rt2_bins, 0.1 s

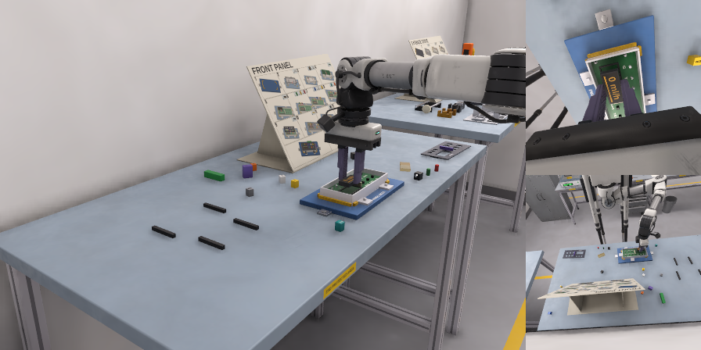R 608 199 60, 0 0 -100, 100 -2 0, 25. Base. Camera 166 1105 416, 57 -75 -34, -80 -60 0

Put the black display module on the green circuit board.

0 128 128 125 128 128 128 255 128 128 128
